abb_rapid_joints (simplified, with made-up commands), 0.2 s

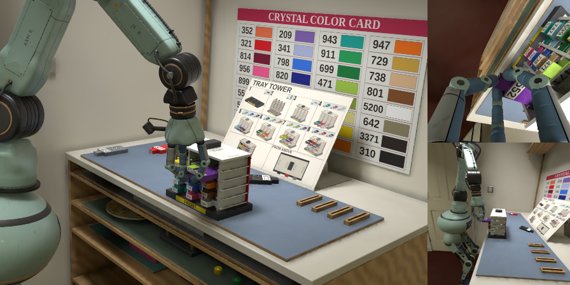R joints 53 10 119 18 42 -66, 265 -314 122, 12 0 -99, 99 2 12, 14, tips 0 -9 142, 18 6 145, -16 6 145. Torso joints 272. Base. Camera -471 -1240 527, 64 73 -26, 76 -65 5
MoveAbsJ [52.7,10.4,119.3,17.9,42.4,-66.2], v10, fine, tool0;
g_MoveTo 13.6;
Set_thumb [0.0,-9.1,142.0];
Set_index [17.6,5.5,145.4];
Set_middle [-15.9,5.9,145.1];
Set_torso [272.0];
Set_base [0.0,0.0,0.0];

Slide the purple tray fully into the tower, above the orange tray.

MoveAbsJ [50.8,11.5,117.7,18.4,42.3,-64.0], v100, fine, tool0;
g_MoveTo 0.0;
Set_thumb [0.0,-3.0,138.9];
Set_index [-12.3,-0.7,128.4];
Set_middle [12.0,-2.4,128.1];
